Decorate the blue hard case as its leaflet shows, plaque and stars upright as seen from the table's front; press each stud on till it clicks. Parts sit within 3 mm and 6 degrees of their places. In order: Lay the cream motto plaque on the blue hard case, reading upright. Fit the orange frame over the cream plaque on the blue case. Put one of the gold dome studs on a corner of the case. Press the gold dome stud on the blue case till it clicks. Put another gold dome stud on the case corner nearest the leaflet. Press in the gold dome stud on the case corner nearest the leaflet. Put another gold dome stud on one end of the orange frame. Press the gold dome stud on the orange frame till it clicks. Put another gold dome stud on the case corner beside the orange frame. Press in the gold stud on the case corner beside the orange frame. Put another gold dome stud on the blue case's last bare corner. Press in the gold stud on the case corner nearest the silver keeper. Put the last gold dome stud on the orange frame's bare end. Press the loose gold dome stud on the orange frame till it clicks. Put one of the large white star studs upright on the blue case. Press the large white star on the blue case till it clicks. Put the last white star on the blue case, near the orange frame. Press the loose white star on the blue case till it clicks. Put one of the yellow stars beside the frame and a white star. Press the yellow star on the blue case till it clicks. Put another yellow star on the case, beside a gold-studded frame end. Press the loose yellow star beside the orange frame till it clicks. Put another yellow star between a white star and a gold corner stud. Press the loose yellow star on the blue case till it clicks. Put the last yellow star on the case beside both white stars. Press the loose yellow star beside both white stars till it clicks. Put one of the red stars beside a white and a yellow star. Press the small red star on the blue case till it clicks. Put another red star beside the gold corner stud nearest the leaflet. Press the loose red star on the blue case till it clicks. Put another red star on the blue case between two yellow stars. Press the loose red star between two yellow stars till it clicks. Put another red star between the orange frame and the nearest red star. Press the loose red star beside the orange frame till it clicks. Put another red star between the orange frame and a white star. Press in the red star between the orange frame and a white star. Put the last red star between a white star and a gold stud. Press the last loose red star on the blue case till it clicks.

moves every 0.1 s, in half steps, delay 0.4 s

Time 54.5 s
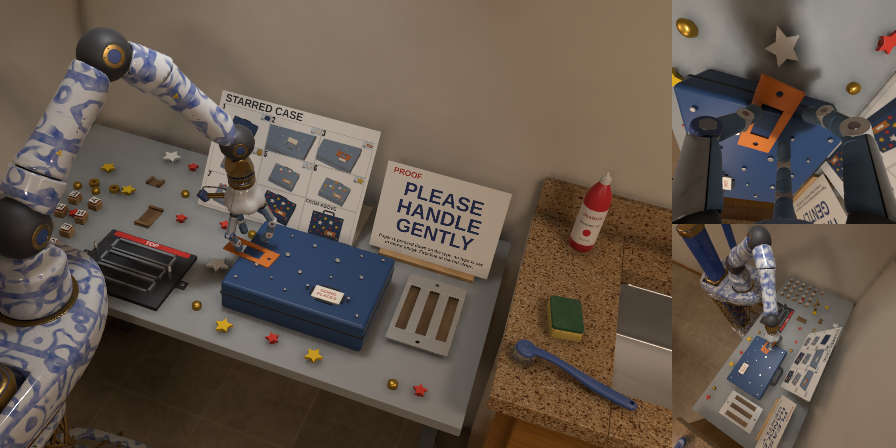C539 R475774573512599498554495584052t500463648i528516646m472516647e410658555

Rt500497500i502501500m498501500
Rt500497500i502501500m498501500
Rt500497500i502501500m498501500
Ri502501500m498501500
Rt500497500i502501500m498501500
R498500501500498500500t500494499i505503500m496503500
R494502502499494498500
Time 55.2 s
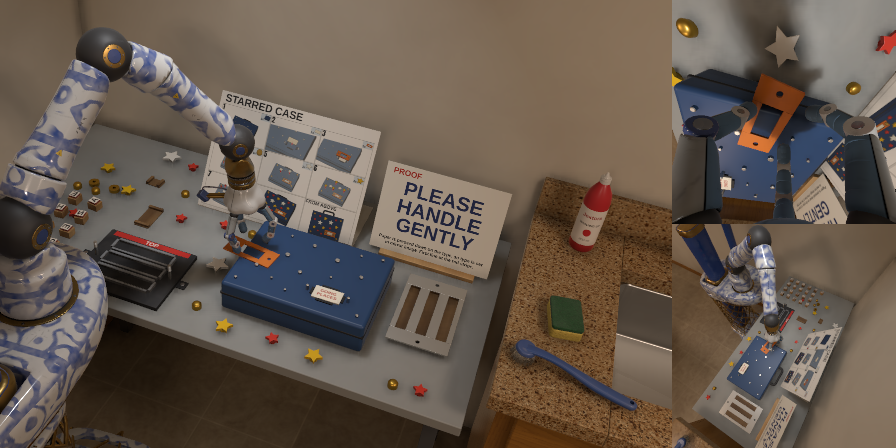C539 R475774573512599498554495584063t500456648i532518647m468518647e410658555

R491502504499490498500t500494499m497502500
R489502506499490498500t500496499
R491502504499490498500
R495500504
Rt500499500
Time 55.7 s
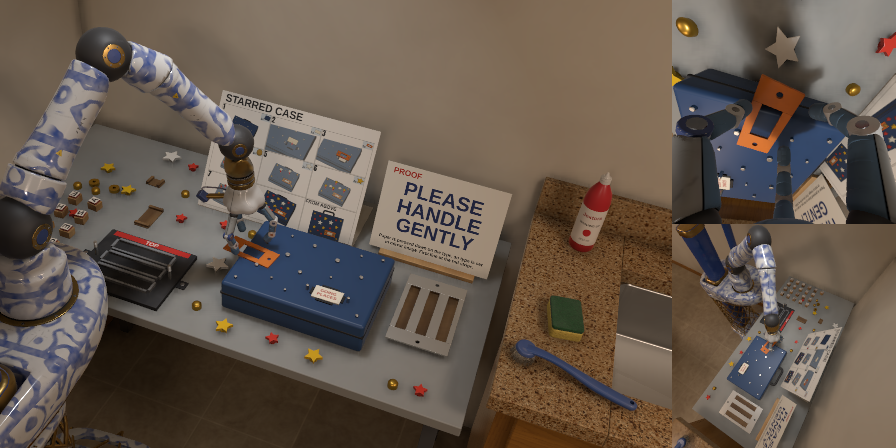C539 R475774573513599498553495585072t500450647i536521647m464521647e410658555

hold
hold
Rt500496500i496498500m504497500
hold
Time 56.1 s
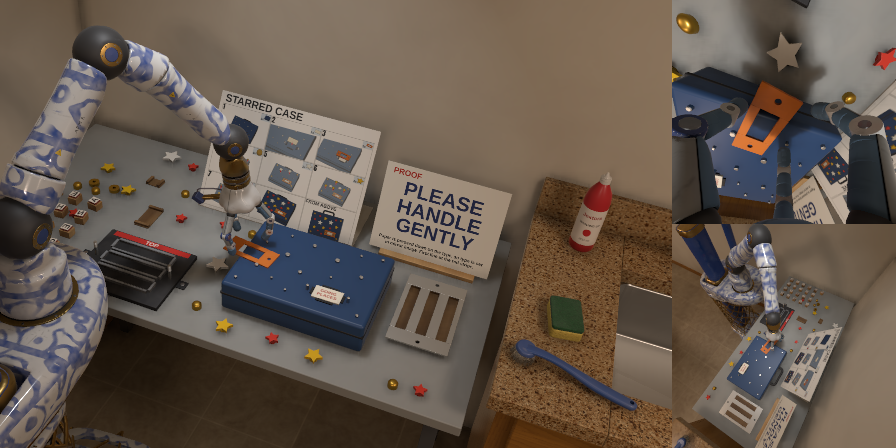C539 R473774574514599498547495588077t500446646i537522647m463521647e409657555

Ri496498500
Rm502499500
hold
Ri499499500
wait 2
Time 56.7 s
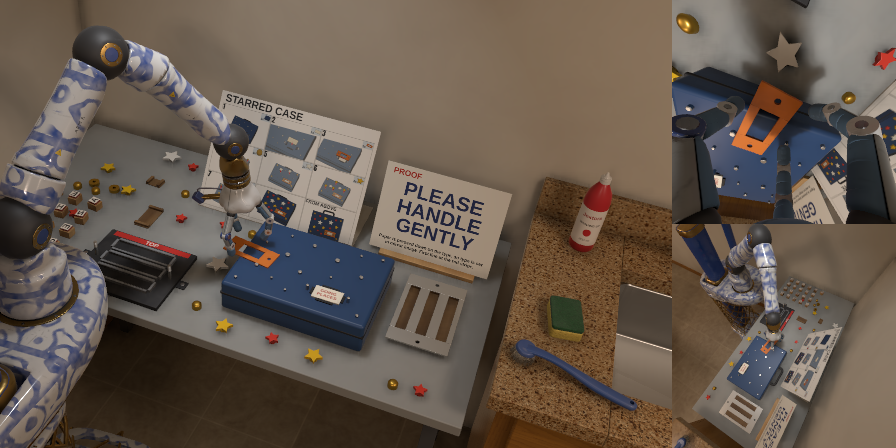C539 R473774574514599498547495588074t500442646i533520647m467519647e409657555

hold
R499504498
R499508498
R499510498
R500510500
R500510500
R500508500
R500504500
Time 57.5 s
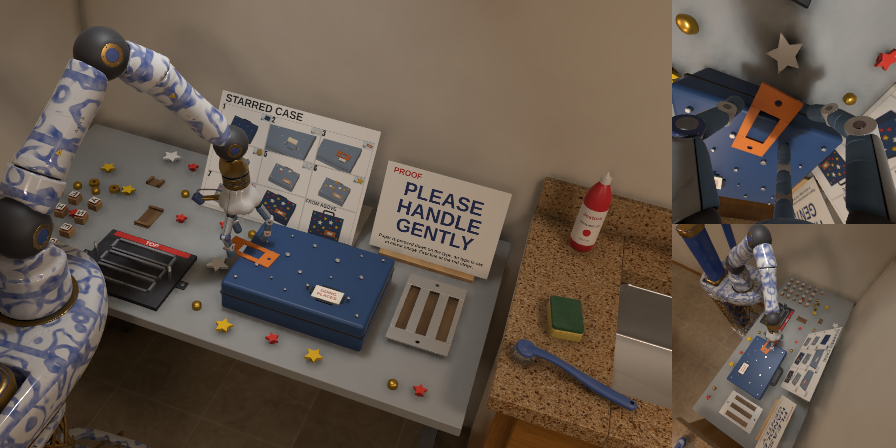C539 R473775574514599498547495588073t500442646i533519647m467519647e409657555

hold
hold
Rt500506500i499499501m503499500
hold
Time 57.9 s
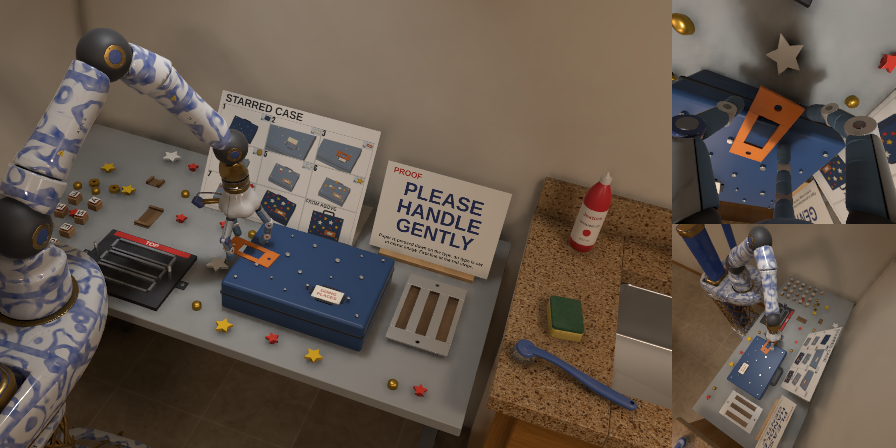C539 R473778574514599498547495588073t500442646i533519647m467519647e410658556

Rt500506500
Rt500506500i498499501m502499500
Rt500505500i498499500
Rt500505500i498499500
Rt500505500i497498500m501499500
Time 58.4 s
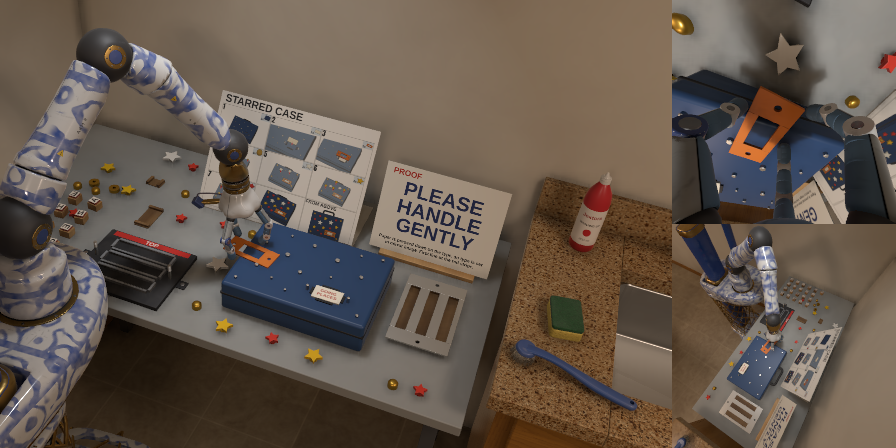C539 R473778574514599498547495588068t500447646i532518647m469518647e410659556

Rt500505500m502498500
Rt500505500
Rt500506499m502497499
Rt500506499
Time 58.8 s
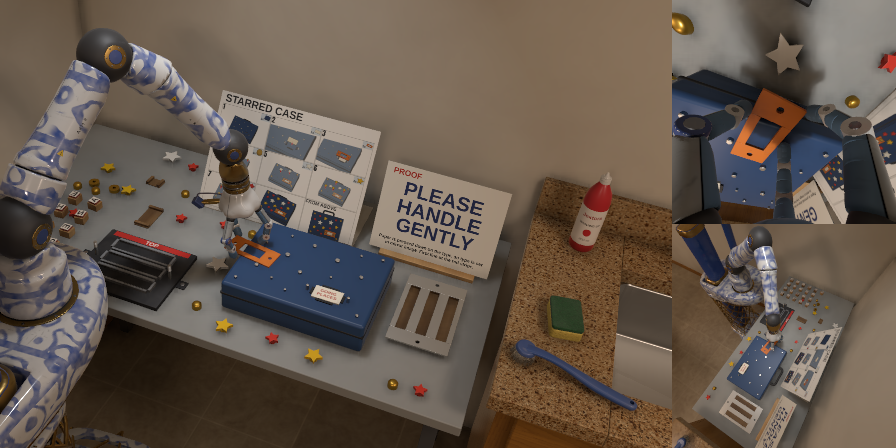C539 R473778574514599498547495588063t500452647i531518648m470518647e410659556

hold
R500500500501500502500
R502498499502500506500
R502498499503500510500
R503496500504500512500
R503496500504500515500
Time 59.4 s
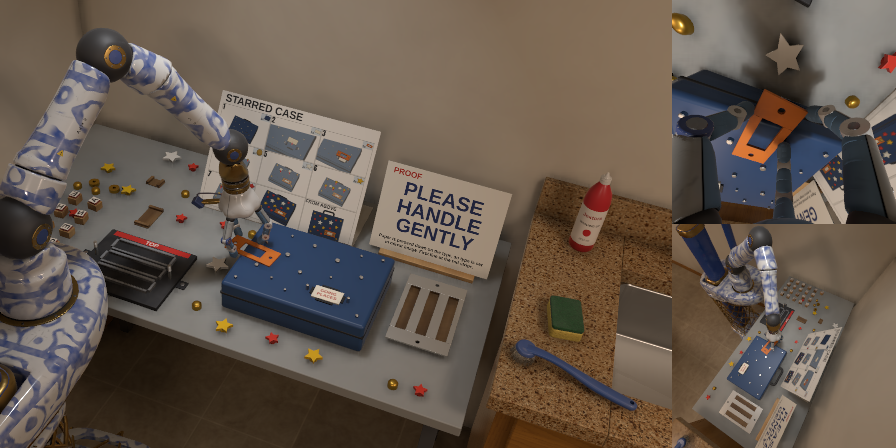C539 R473778574514599498547495588060t500455646i530519648m471517646e410658556

R502496499505500516500t500501500m499500500
R503496498505500516500m499500501
R503494498505500516500t500501501
R503496500505500514500t500502501
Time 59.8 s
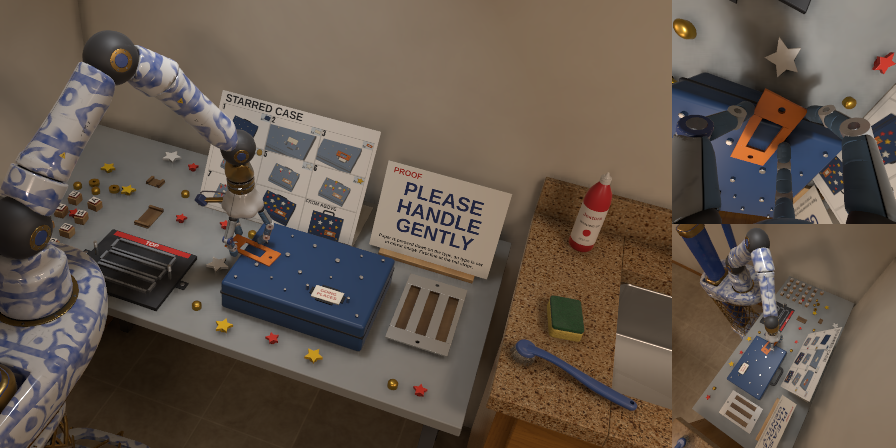C539 R473777574507600501547496588060t500455646i530519649m471517646e413658554

Rm500498501
Ri499499500m499498500
R500500500
hold
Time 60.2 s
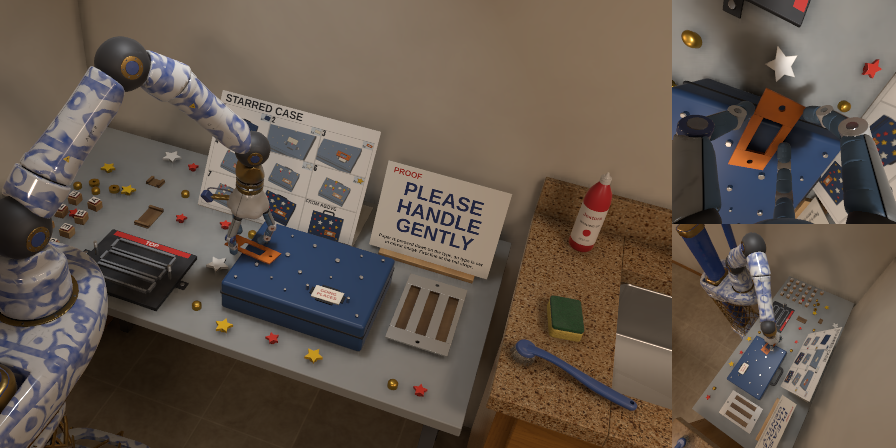C539 R473776574495600504548499588059t500454647i529517648m471517647e419660551

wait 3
R500502500
hold
hold
R496502498500496503500t500500499m499500500
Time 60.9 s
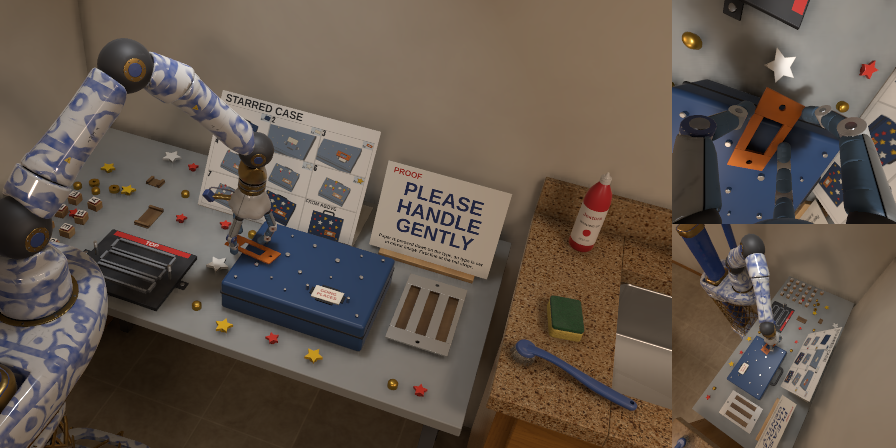C539 R473776574493600505547499588058t500455648i528516648m471517647e420660550

R493500498501492502500t500499498
R489500498502490499500t500498498m501499500
R489502498503488498500t500500499m501499500
R490502497506488498500t500501500
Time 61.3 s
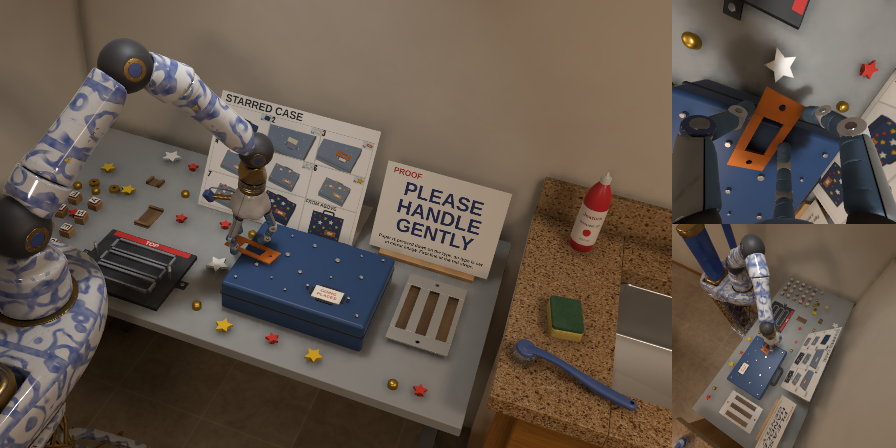C539 R473776574493600505547499588058t500455648i528516648m471517647e420660550

R493500498506492498500t500501501
R494500499504498499500
hold
hold
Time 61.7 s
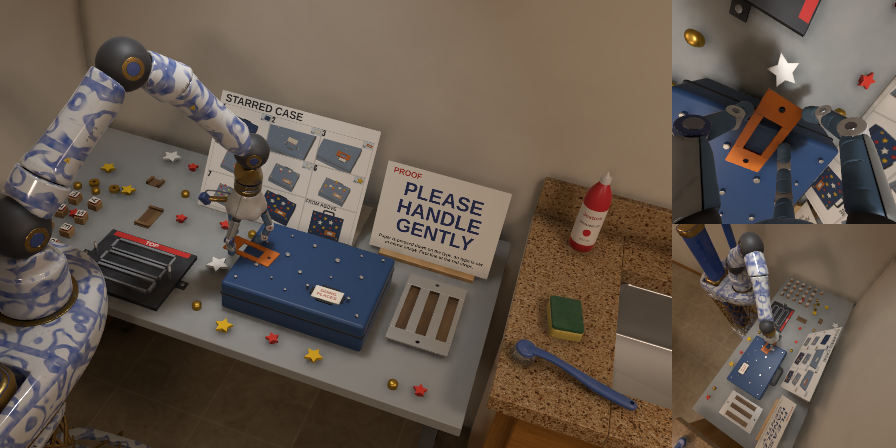C539 R471776573494600506540497592060t500454646i528516648m470517647e420659549

hold
Rt500491500
hold
Rt500491500
Rt500492499
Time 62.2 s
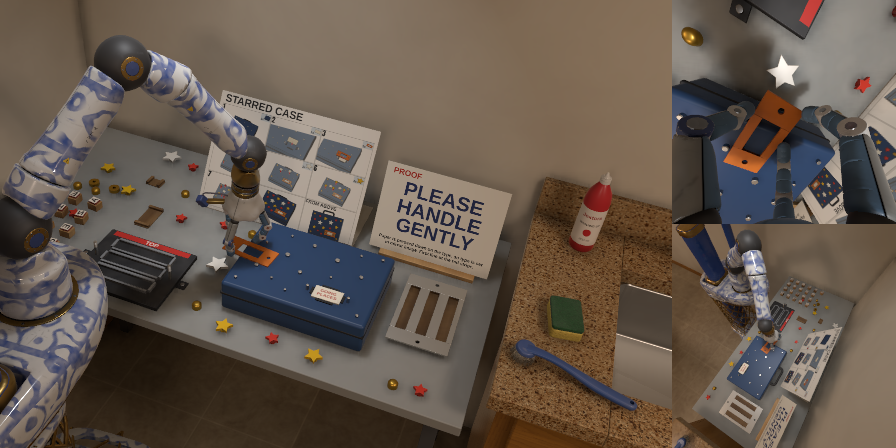C539 R471776573494599509538494592059t500455647i528516648m470517647e420657547

Rt500493500
hold
Rt500497500
Rt500497500
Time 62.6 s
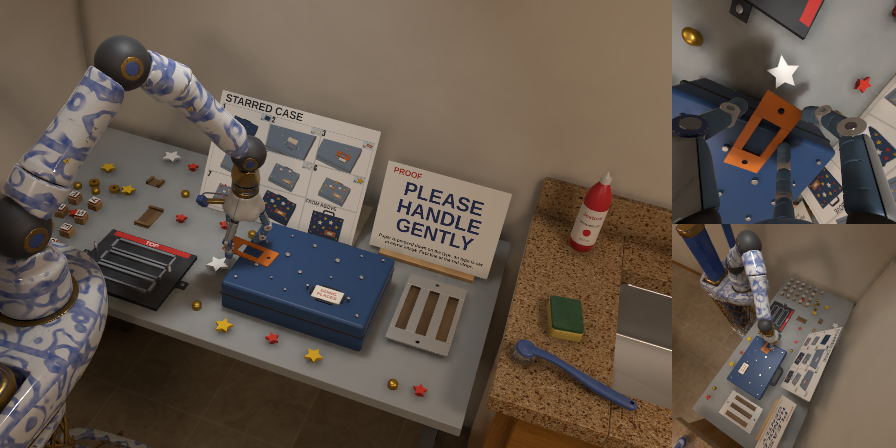C539 R471776573494599509538494592065t500445647i528516648m470517647e420657547

Rt500497500
Rt500497500
Rt500497500
Rt500498500
R500498500
R500492500
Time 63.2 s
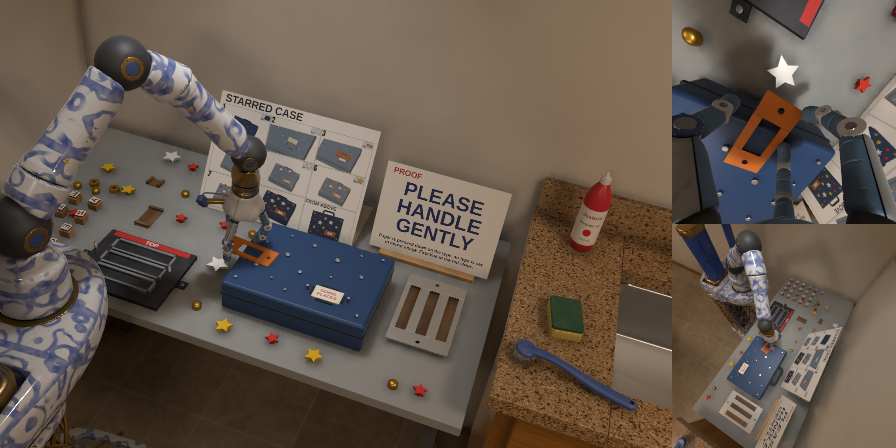C539 R471776573494599509538494592071t500436646i528516648m470517647e420657547

R498488501
R498490507498502497500
R500496513494506495500
R499500518492508493500
R499502518492506493500
R498502517492506493500
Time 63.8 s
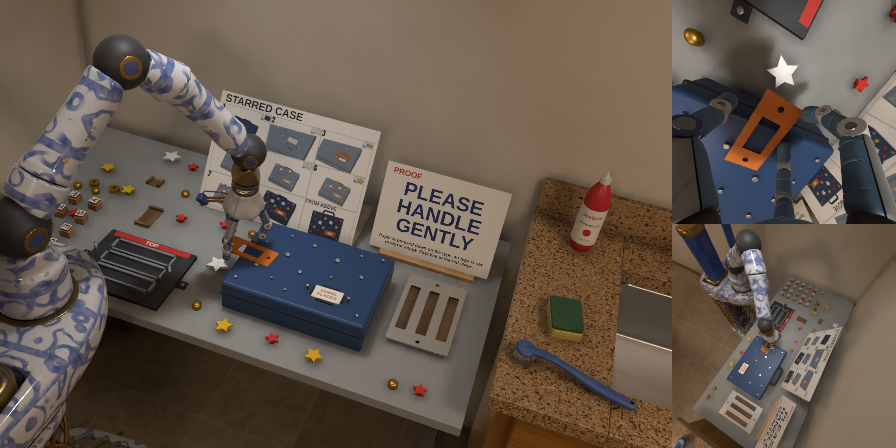C539 R470775573494599509538494592072t500435647i528516648m470517647e419656547

R498502514492506493500
R499500508495504496500
hold
hold
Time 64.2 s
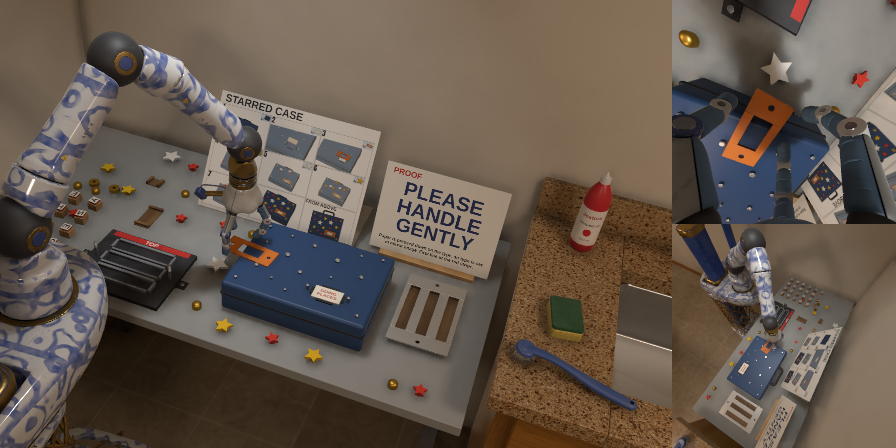C539 R470774577499600504542497591072t500435647i528516648m470517647e416657551

Rt500497500i495497499m503499501
Ri497499501
R500500500i497499501
Rt500498500i497499501m502499501
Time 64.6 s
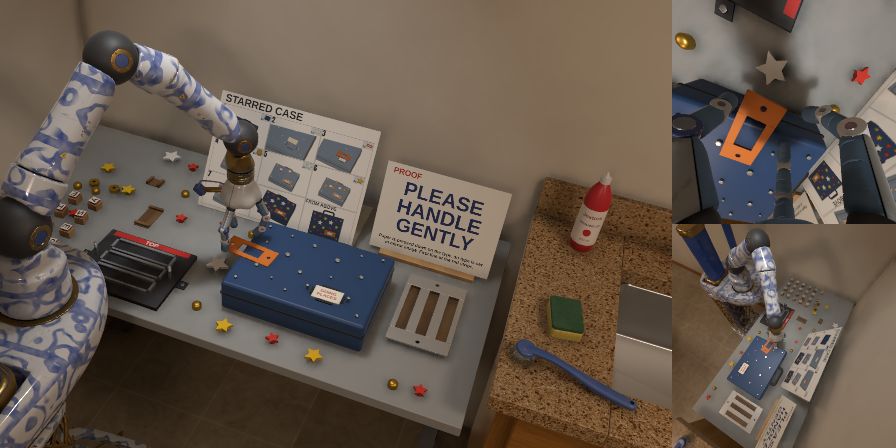C539 R470775578502600500545499589072t500435647i528516648m470517647e413659554

Rt500498500i497498500m502498501
Rt500498500i497498500m502498501
R500500500t500498500i496497500m502498501
Rt500498500m503499501
Rt500498500i496497499m503498500
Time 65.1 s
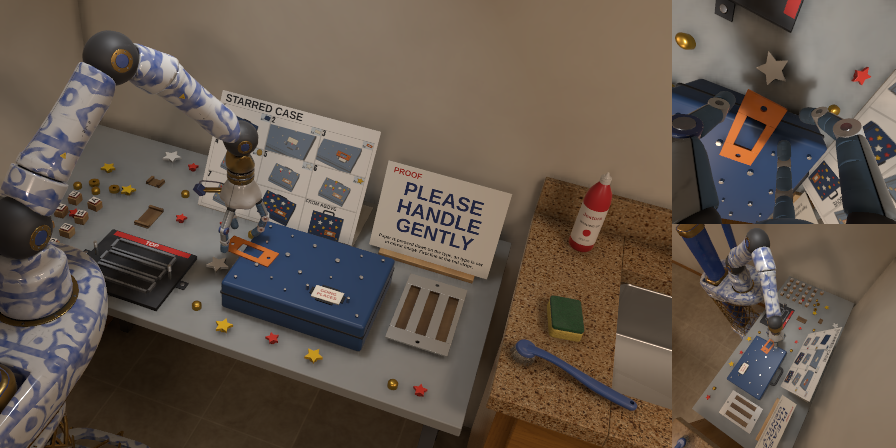C539 R470775578502600500545499589069t500432647i524514649m473516648e413659554

Rt500498500i495497499m504498500
Ri495497499m505498499
Ri495498499m505498499
Ri496498499m505497499
